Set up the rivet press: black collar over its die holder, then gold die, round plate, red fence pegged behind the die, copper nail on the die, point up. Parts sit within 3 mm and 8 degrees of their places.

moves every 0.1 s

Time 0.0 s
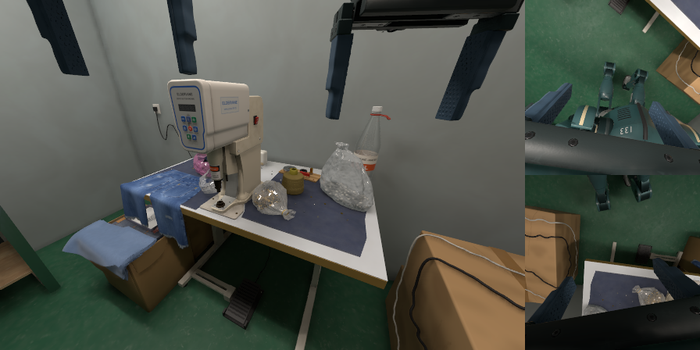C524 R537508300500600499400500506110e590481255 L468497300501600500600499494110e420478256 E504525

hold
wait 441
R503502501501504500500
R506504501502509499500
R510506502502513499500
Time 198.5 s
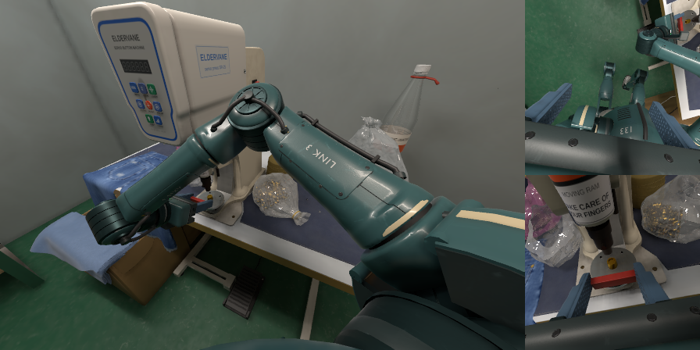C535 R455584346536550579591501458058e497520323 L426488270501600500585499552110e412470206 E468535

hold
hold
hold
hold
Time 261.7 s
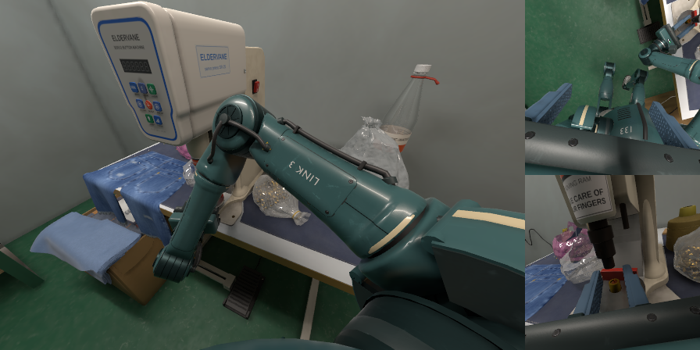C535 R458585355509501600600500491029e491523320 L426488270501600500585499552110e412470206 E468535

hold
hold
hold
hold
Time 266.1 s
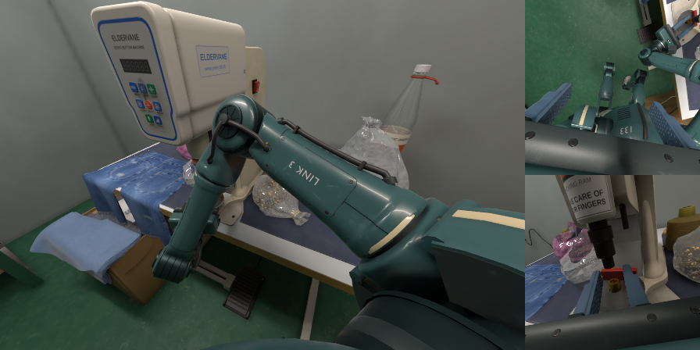C535 R458585353509501600600500491029e491523319 L426488270501600500585499552110e412470206 E468535

R501496474498500501500
R505494476495500501511
R512489482490501501500
R519484488486501501512
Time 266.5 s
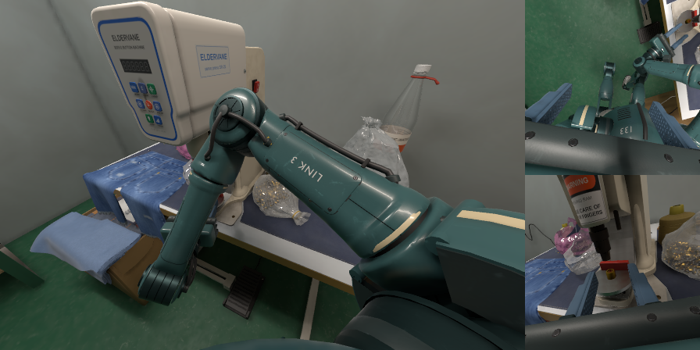C535 R461582343509509599600500491043e492519319 L426488270501600500585499552110e412470206 E468535

R525481491483500501500
R529479493482500501507
R536476498482501501500e555465516
R541475505484502501500
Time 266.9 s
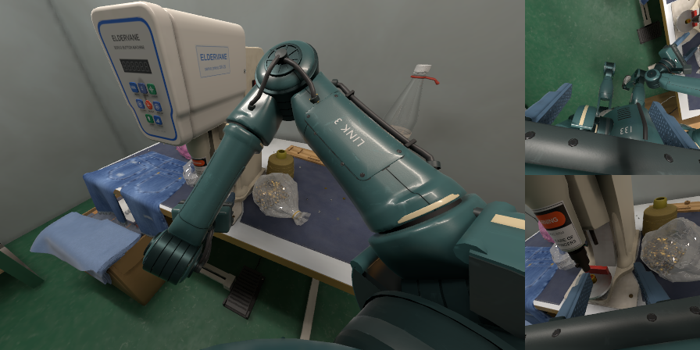C535 R473573340509535593600500491059e511505326 L426488270501600500585499552110e412470206 E468535

R544475512487502501500
R544477519490502501500
R541483527492502500500
R536489534494502500500e567499500
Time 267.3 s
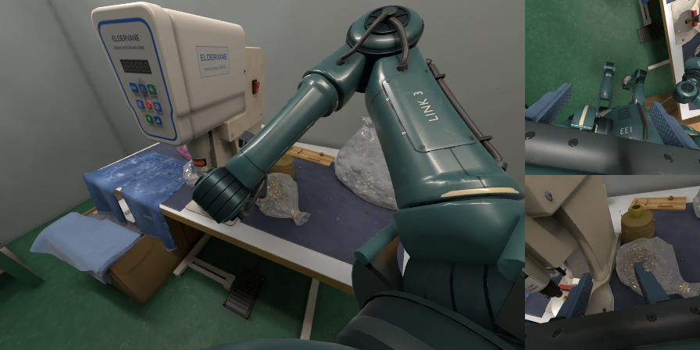C535 R492564347510550586599500489059e543498330 L426488270501600500585499552110e412470206 E468535

R530496540497502500500e554505498
R524501544e545517502
R520504545500501500500e541532508
R520506546e538537507
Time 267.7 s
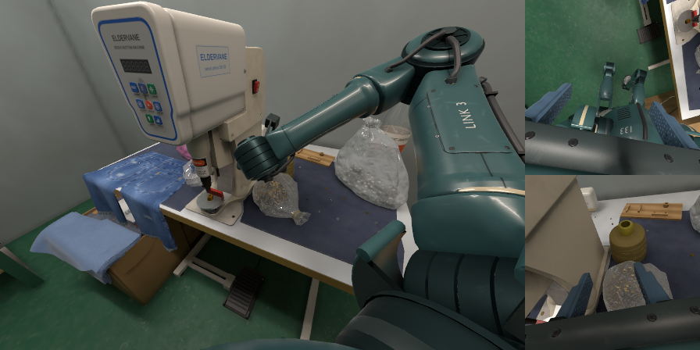C535 R502564365511554584599500487059e564505331 L426488270501600500585499552110e412470206 E468535

R520506546500502500500e533535504
R520506545500502500503e526530501
R519506546e520523499
R518506543e515520499
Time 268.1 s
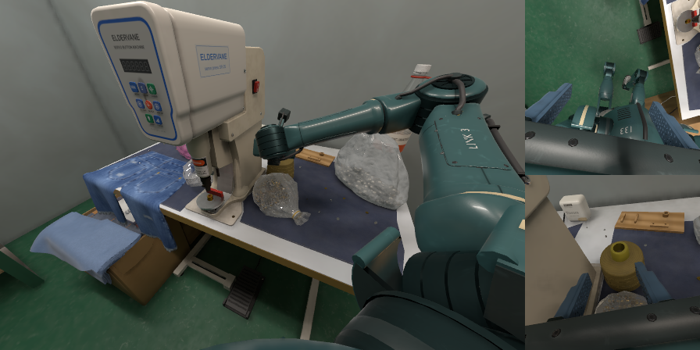C535 R511567385513554583599500485062e576518331 L426488270501600500585499552110e412470206 E468535

R514505534500500500500e509516500
R510504525500501500500
R504501512
R501500503
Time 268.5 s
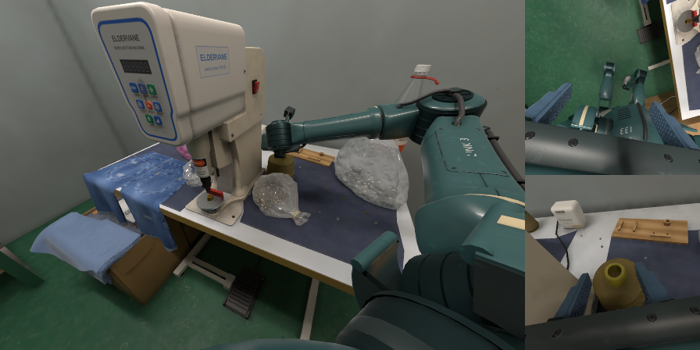C535 R516569396514555583599499484062e579522331 L426488270501600500585499552110e412470206 E468535

hold
hold
hold
hold
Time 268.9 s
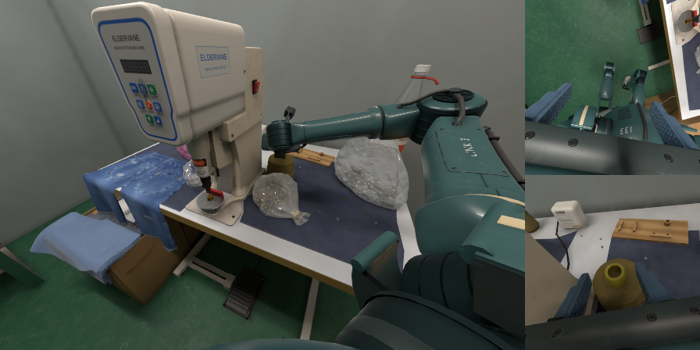C535 R516568396514554583599500484062e579523331 L426488270501600500585499552110e412470206 E468535

R499500500
hold
hold
hold
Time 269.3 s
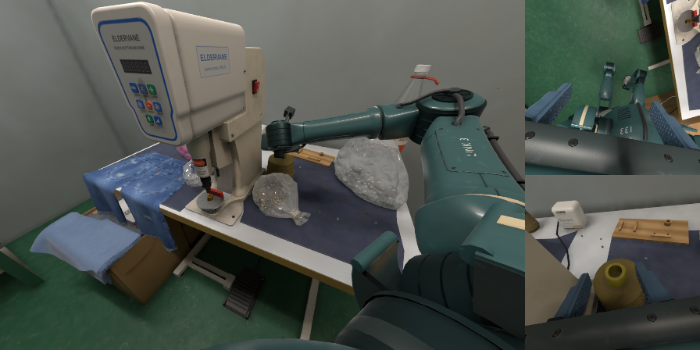C535 R516568396514554583599500484062e579522331 L426488270501600500585499552110e412470206 E468535

hold
hold
hold
hold
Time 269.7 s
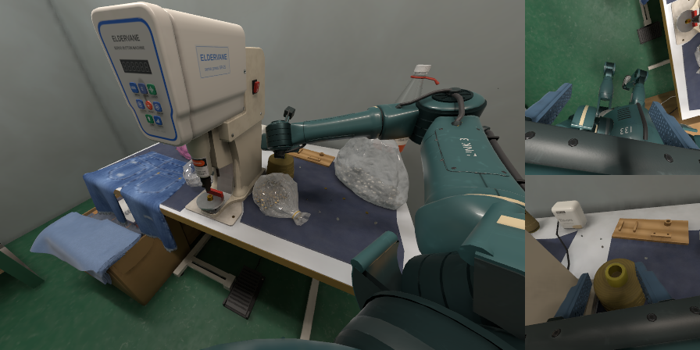C535 R515568396514554583599500484062e579522331 L426488270501600500585499552110e412470206 E468535

hold
hold
hold
hold
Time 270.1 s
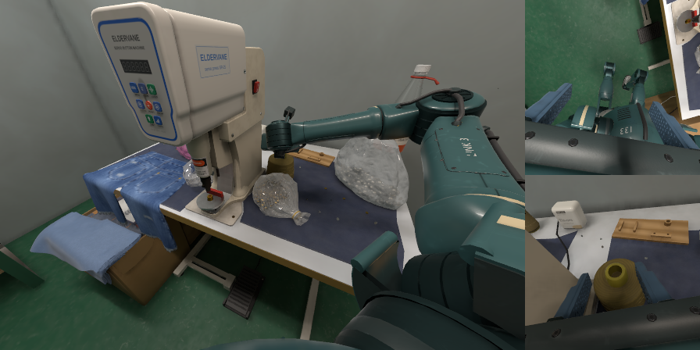C535 R515568396514554583599500484062e579522331 L426488270501600500585499552110e412470206 E468535

hold
hold
hold
hold
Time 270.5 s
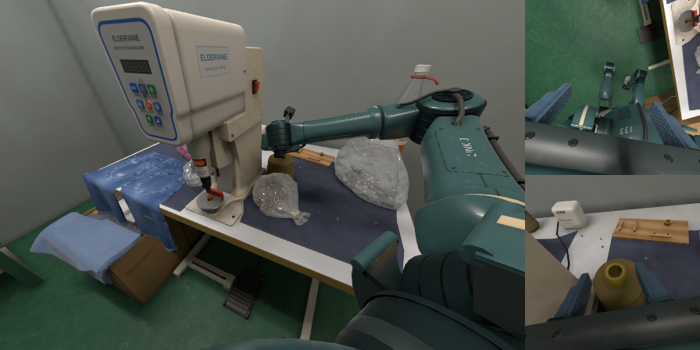C535 R515568396514554583599500484062e579522331 L426488270501600500585499552110e412470206 E468535

hold
R500501501
R501507506
R502515511
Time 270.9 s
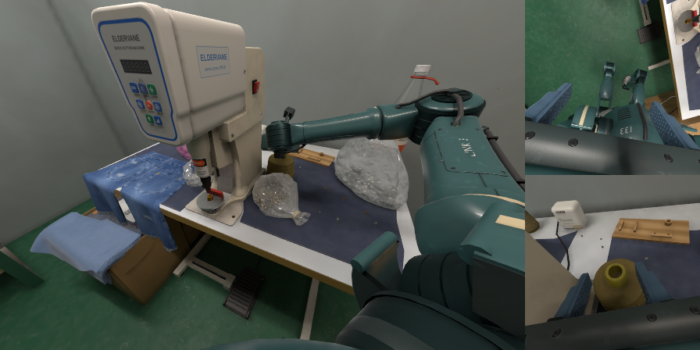C535 R516570397514554583599500484062e579523331 L426488270501600500585499552110e412470206 E468535

R503519514500499500500
R503519515
R503515514
R502511511
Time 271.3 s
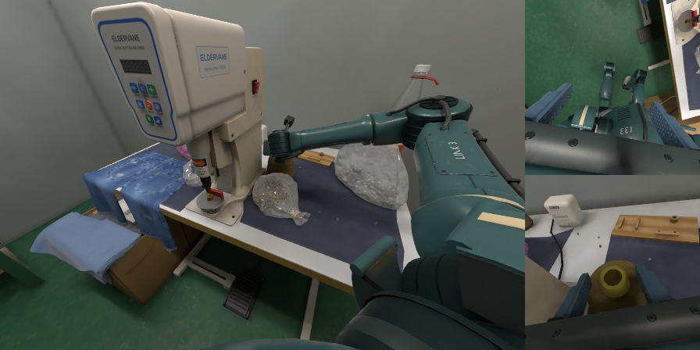C535 R517577403513554583599500485062e577526333 L426488270501600500585499552110e412470206 E468535

R501505506
hold
hold
R500500500500500500460
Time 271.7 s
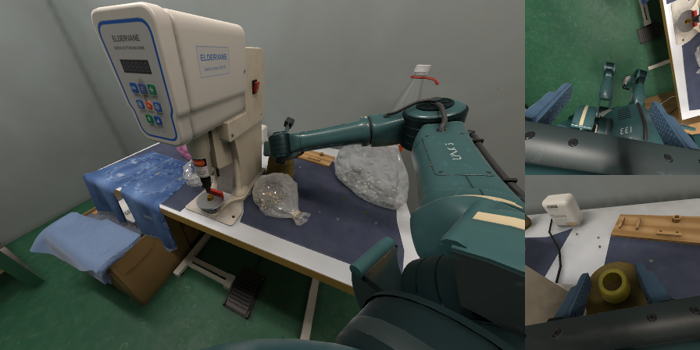C535 R517578404513554583599500485062e577526333 L426488270501600500585499552110e412470206 E468535

R500500500500500500460
R500500500500500500460
R500500500500500500460
R500500500500500500460
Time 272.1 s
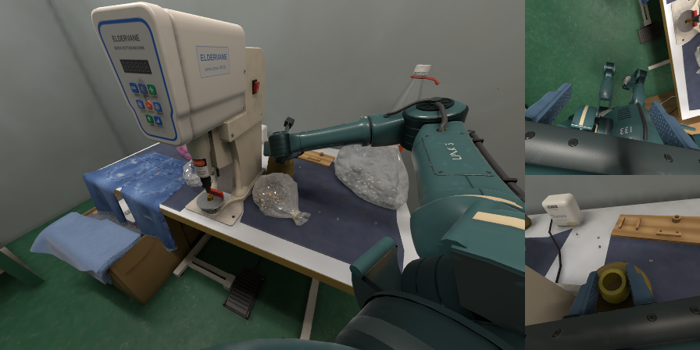C535 R517578404513554583599500485038e577526333 L426488270501600500585499552110e412470206 E468535

hold
hold
hold
hold
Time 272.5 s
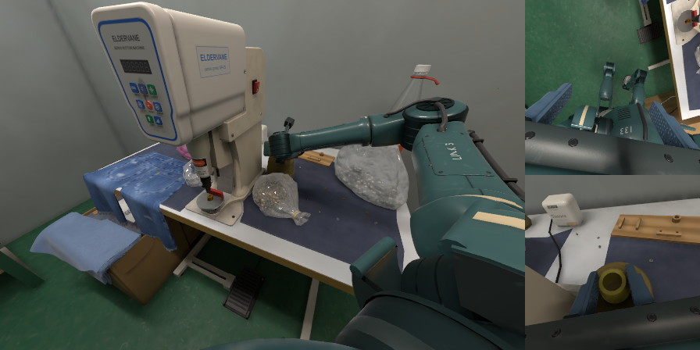C535 R517578404513554583599500485037e577526333 L426488270501600500585499552110e412470206 E468535

R502493499
R505486499
R516485497e515496491
R527491493e525503486
